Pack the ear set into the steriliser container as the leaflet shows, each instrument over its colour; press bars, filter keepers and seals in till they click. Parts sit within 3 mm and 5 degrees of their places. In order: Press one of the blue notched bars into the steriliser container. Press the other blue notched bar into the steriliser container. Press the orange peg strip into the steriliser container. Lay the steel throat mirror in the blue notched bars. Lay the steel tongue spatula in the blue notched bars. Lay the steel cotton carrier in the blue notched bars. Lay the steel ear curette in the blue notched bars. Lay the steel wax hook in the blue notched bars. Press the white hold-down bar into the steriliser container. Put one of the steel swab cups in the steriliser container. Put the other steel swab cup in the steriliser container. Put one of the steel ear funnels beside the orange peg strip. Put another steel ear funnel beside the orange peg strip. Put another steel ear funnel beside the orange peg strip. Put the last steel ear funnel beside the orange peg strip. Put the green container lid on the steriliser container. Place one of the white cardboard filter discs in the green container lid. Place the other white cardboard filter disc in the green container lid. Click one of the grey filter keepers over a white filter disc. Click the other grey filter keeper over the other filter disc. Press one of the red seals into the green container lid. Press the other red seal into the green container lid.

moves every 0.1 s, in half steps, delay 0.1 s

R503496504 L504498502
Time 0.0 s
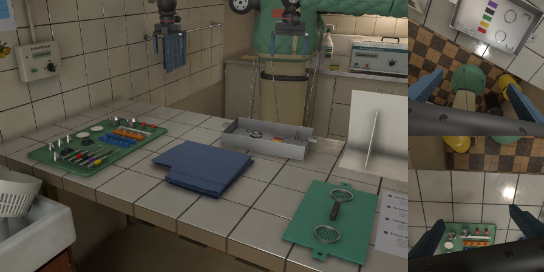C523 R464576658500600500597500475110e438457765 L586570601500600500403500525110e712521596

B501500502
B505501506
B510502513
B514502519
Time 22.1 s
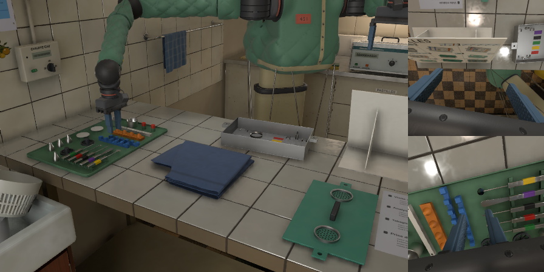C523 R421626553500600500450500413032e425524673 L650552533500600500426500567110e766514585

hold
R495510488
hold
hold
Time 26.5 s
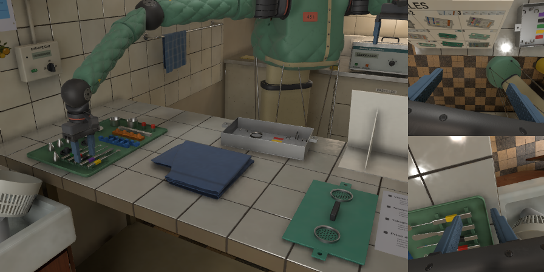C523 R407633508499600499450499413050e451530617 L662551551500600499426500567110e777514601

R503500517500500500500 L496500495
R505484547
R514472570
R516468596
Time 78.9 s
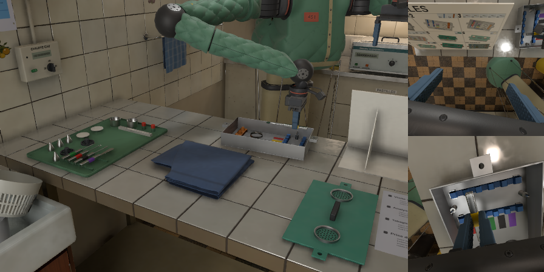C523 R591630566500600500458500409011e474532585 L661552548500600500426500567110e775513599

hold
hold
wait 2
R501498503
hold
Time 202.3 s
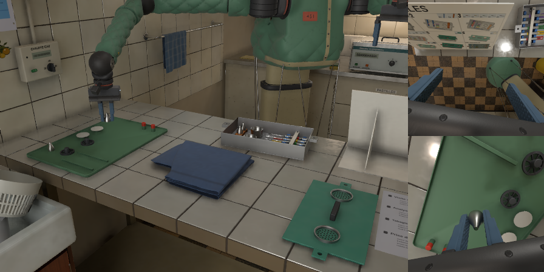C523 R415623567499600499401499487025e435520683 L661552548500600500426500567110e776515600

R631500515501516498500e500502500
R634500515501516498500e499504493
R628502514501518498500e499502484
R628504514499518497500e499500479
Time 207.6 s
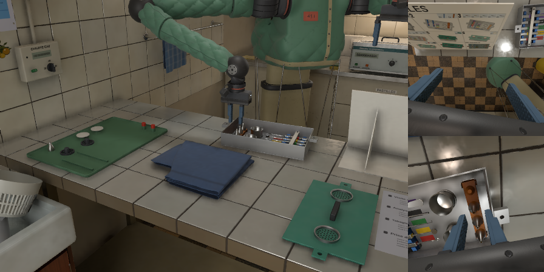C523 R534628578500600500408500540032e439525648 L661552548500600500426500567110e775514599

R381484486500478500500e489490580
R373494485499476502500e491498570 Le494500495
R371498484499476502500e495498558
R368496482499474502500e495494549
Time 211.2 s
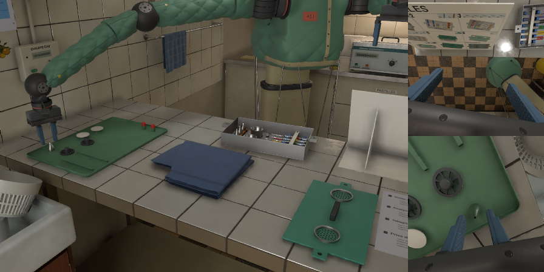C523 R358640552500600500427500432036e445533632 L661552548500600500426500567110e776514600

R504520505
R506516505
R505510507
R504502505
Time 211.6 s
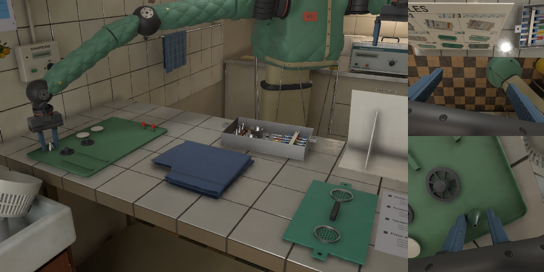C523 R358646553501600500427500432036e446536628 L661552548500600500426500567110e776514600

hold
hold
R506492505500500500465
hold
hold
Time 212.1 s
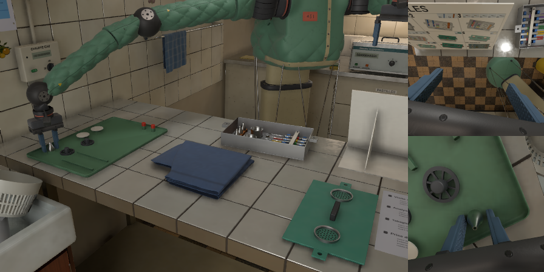C523 R358647553501600500427500432036e447537628 L661552548500600500426500567110e776514600

hold
hold
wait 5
R509490505
hold
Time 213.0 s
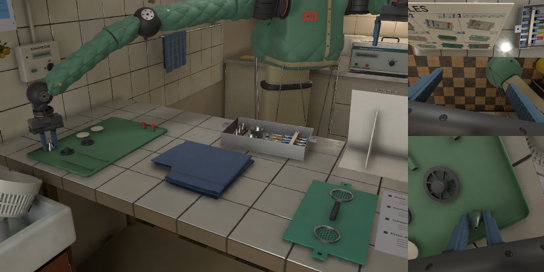C523 R358647553501600500427500432024e447537627 L661552548500600500426500567110e776514600

R506490505
hold
hold
R504482505
R504468505
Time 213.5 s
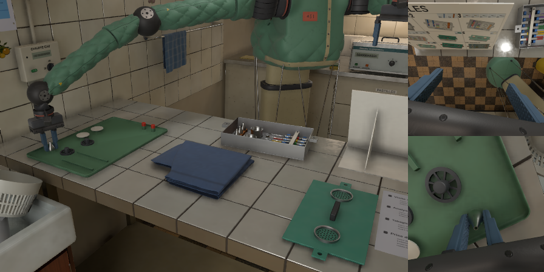C523 R359647553501600500427500432024e446536628 L661552548500600500426500567110e776514600

R505446507
R510428507
R523418507500504500500
R541420508500508500500
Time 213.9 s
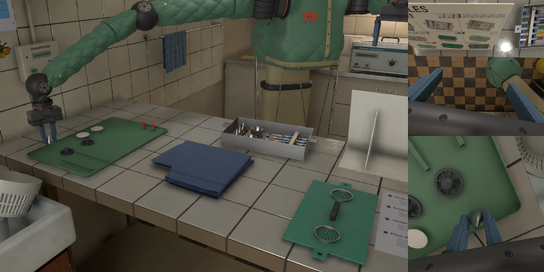C523 R359637553500600500427500432025e443530635 L661552548500600500426500567110e776514600

R569434510500514500500
R596456513501518498500
R619476514501522498500
R630490515501524498500
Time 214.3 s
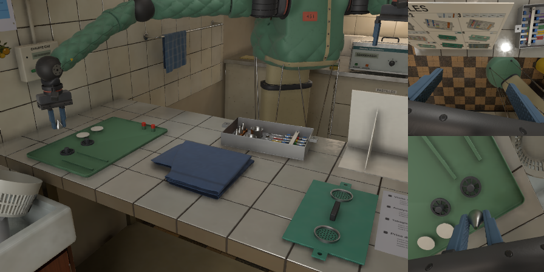C523 R372624554499600500421499439025e437524656 L661552549500600500426500567110e776514600

R630498513501524498500
R632500514499524497500
R634500515499526497500e497494528
R633500516499526497500e499500520
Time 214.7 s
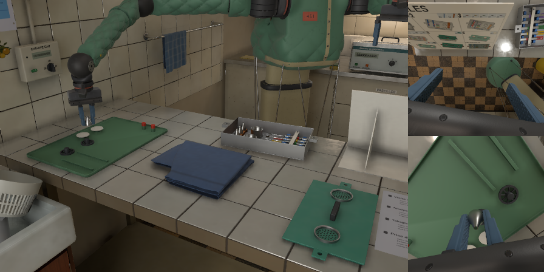C523 R399622556499600500411499454024e436521671 L661552548500600500426500567110e776514600

R633502516502526496500e500500509
R633502516502526496500
R632502514501524498500
R632504514501524498500e499502488
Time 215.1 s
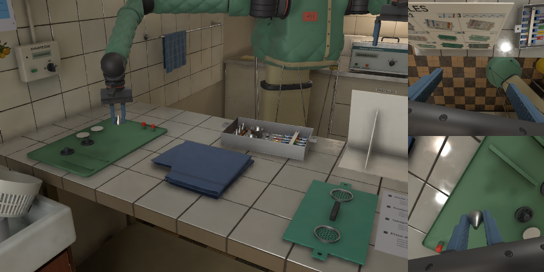C523 R427622559499600500404499472024e435520678 L661552548500600500426500567110e776514600

R634504515501526498500e500508482
R630504515501524498500e500506478
R629506516501524498500e500504469
R631508515499526497500e500508460
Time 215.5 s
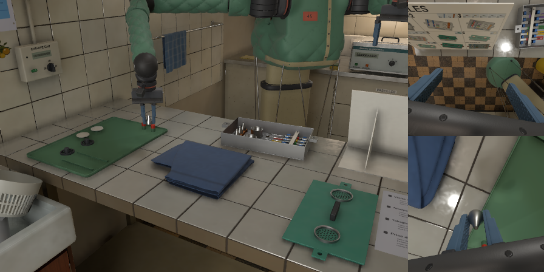C523 R455624562499600500400499490024e435520678 L661552548500600500426500567110e776514600

R630508515499526497500e503506454
R632508514501524498500e502508443
R629508516500524500500e503512437
R630508515500524500500e507514429
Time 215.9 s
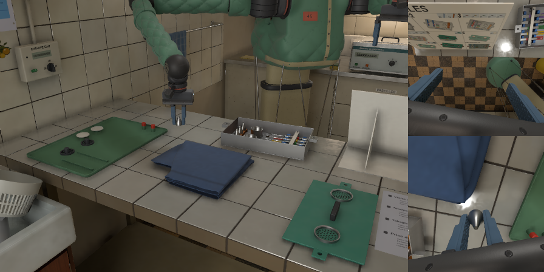C523 R483626565500600500400500510024e436521671 L661552548500600500426500567110e776514600

R628510514501524498500
R626512513501524498500
R614510514500522500500
R604508513500520500500
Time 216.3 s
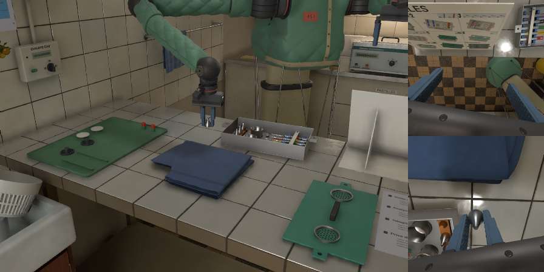C523 R511629567500600500404500527024e437523657 L661552548500600500426500567110e775514599

R584506511500516500500
R567506510500514500500
R544502507498510499500
R528500507
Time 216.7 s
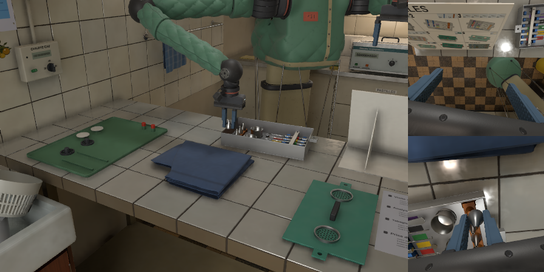C523 R529631569499600500408499540024e440526644 L661552548500600500426500567110e775514599

R513498505501502498500
hold
R501496503500500500500
hold
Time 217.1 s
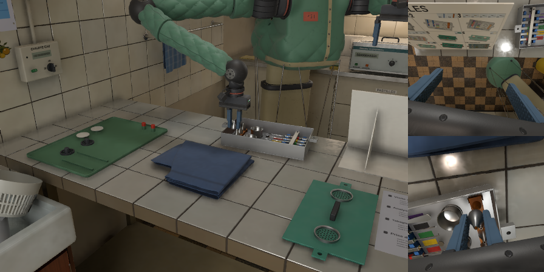C523 R533631569500600500409500542024e441527641 L661552548500600500426500567110e775514599

R501498503
R501508503
R501518503
R501530503
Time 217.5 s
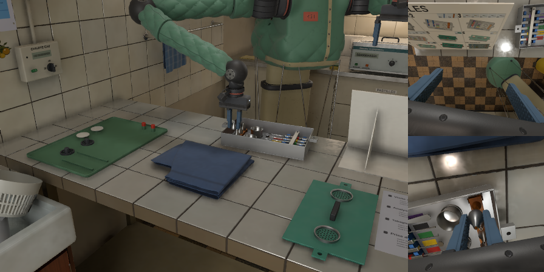C523 R533632569500600500409500542024e441527641 L661552548500600500426500567110e775514599

R502538501
R504534502
R501524503
R501516503
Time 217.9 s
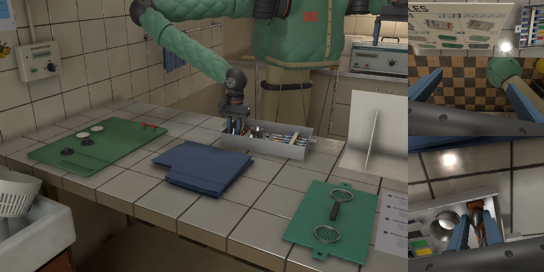C523 R533640569500600500409500542024e442529638 L661552548500600500426500567110e775514599

R503512504
R503506504
hold
hold
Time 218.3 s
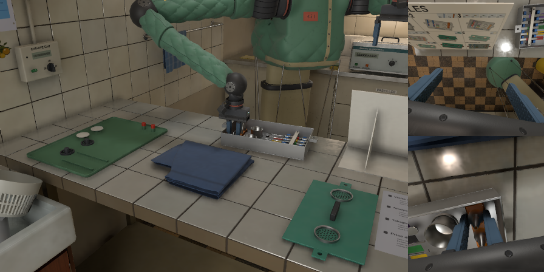C523 R533644569500600500409500542025e443530637 L661552548500600500426500567110e775514599

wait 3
R499498502
hold
hold
R502498501
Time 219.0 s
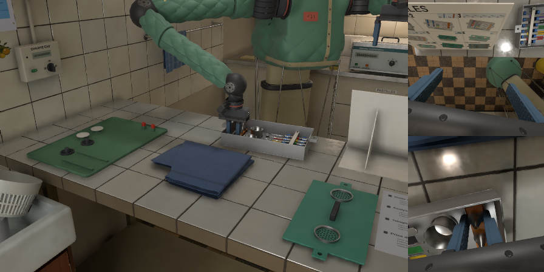C523 R532644569500600500409500542024e443530637 L661552548500600500426500567110e775514599

hold
R502498501499500502510
R501496503499500502507
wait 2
R502496501
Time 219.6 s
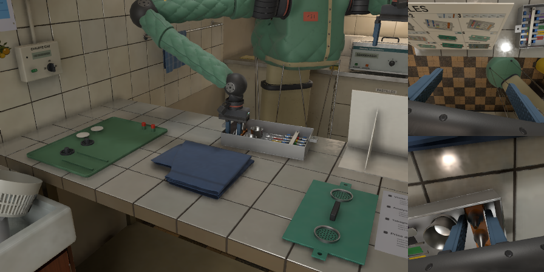C523 R532644569499600500409499542032e443530636 L661552548500600500426500567110e775514599

R501486503
R501472503
R503450504
R504432500
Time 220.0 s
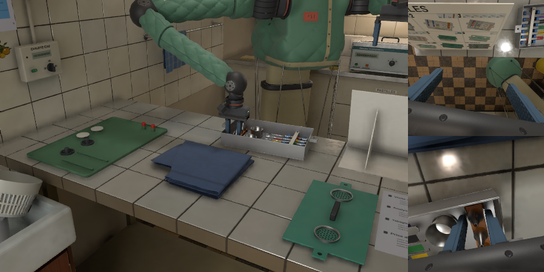C523 R532641569499600500409499542031e442529638 L661552548500600500426500567110e775514599

R508424488
R519426467500500500519
R535448435500502500500e521502432
R547474407e538506396
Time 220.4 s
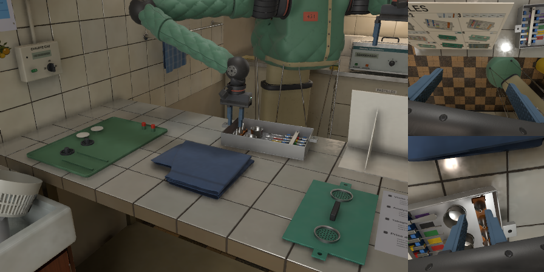C523 R534626566500600500409500542031e442527639 L661552549500600500426500567110e775514599

R556490391500502500500e550510380
R560496387e558512377
R560496387500502500500
R557494388
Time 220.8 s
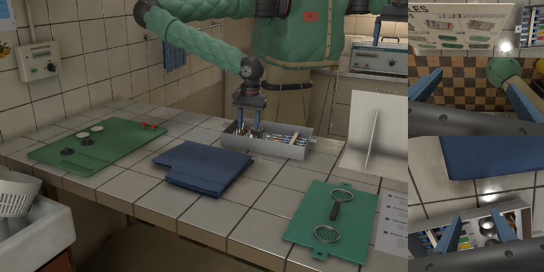C523 R545624543500600501410500543050e451528617 L661552548500600500426500567110e775514599

R557496392498502499500
R558498390e579514394
R557500388497504501500e585508395
R558502386
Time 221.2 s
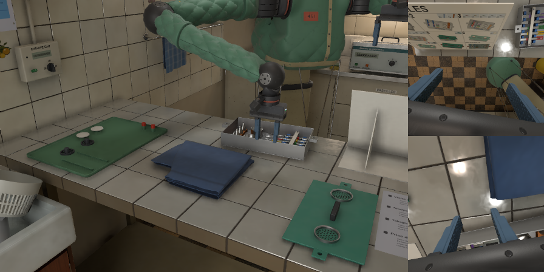C523 R557624519500600501410500544050e464531596 L661552548500600500426500567110e775513599

R558504386
R558504386498502499500
R557506388e605520412
R556508390497502501500e613520414
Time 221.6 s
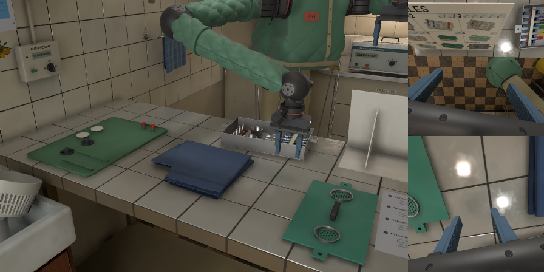C523 R570625493500600501411500546050e482533578 L661552548500600500426500567110e775513599

R557508388497502501500e621522418
R558510390
R553510397497502501500
R545510411
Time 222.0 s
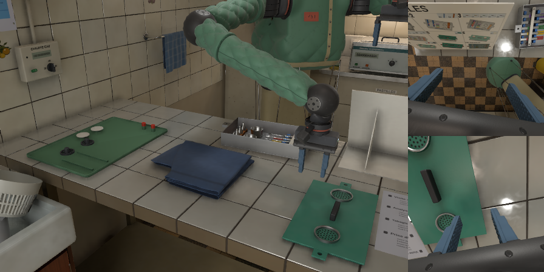C523 R582628469500600501412500547050e504536563 L661552548500600500426500567110e775513599

R537510427497502501500
R529506443
R517502462
R510500480
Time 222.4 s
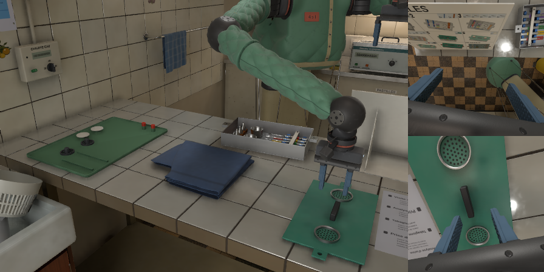C523 R591630452500600501412500548050e522540554 L661552548500600500426500567110e775513599

hold
R500498500
hold
hold
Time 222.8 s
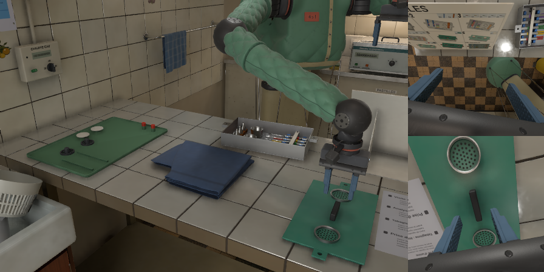C523 R592631449500600500412500548050e526541553 L661552548500600500426500567110e775513599

R501504503500502500484
R501514503
R501524503500500500500
R503530504
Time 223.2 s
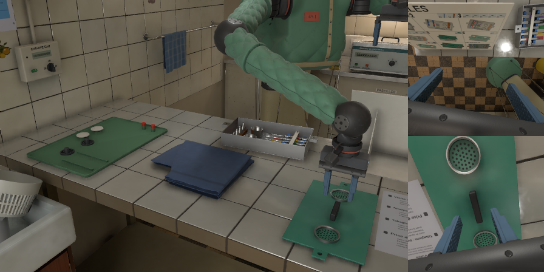C523 R592633448500600500413500549047e526542553 L661552548500600500426500567110e775513599

R503530504
R501524503
R501522503
R501522503
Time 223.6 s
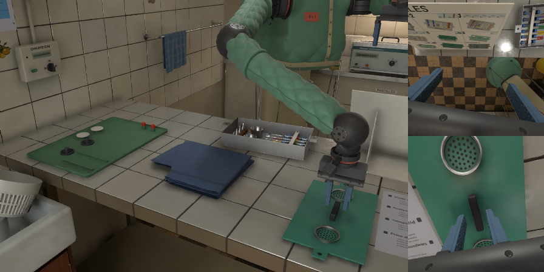C523 R592640448500600500413500549034e528545553 L661552548500600500426500567110e775513599

R501518503
R501512503
hold
hold
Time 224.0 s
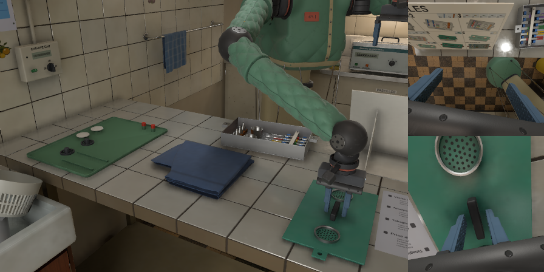C523 R592645448500600500413500549034e530548553 L661552548500600500426500567110e775513599

R500496504500500500466
hold
R501496503
hold
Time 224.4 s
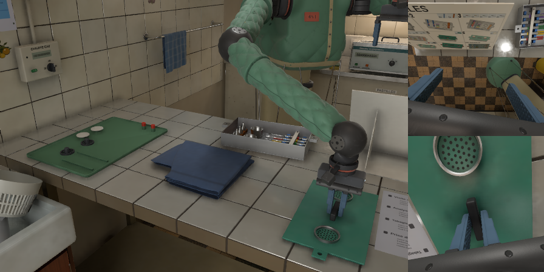C523 R592645448500600500413500549014e530548553 L661552548500600500426500567110e775513599

hold
hold
R503484504
R503468504
R501442503
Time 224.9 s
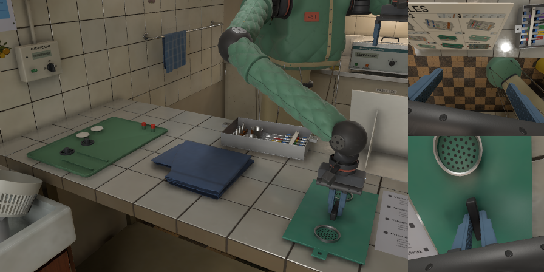C523 R592644448500600500413500549014e530548553 L661552548500600500426500567110e775513599

R498420508500498500500
R496408521500494500500
R492412538500488500500e476464503
R483428559500478500500e457468514
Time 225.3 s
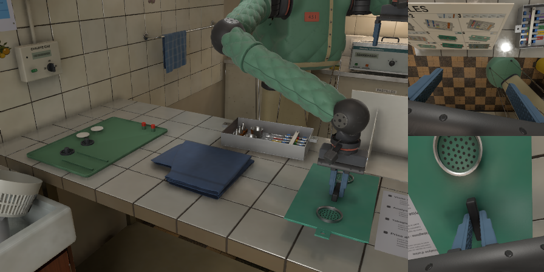C523 R591629451500600500411500546014e524541554 L661552548500600500426500567110e775513599

R476452578500472500500e443480525
R471472593500468500500e435490530
R470488595502466501500e441500533
R471494595502464501500e445502533
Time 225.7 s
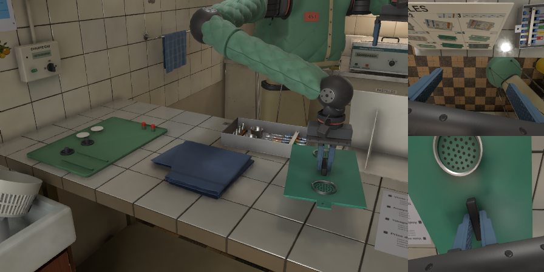C523 R586620468500600499403500525014e506533561 L661552548500600500426500567110e775513599

R472496598502464501500e447500534
R471496600503464499500e449500534
R472494598503466499500e450500537
R471494597500466500500e451498538
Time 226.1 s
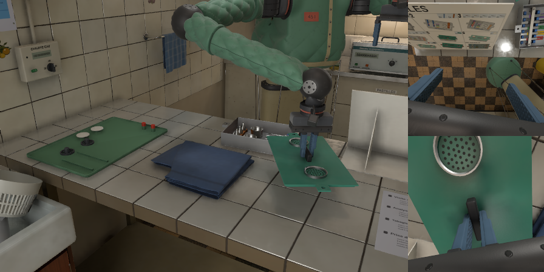C523 R579620488500600500400500498014e490531571 L661552548500600500426500567110e775513599

R469496601500464500500
R469496601502464501500
R471496597502466501500
R471496600502466501500
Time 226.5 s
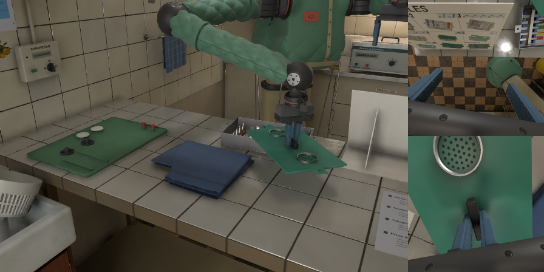C523 R572620509500600499404500472014e477530582 L661552548500600500426500567110e775513599

R472496598500466500500e459494544
R470496599501464498500
R471494597502464501500
R471494597502466501500
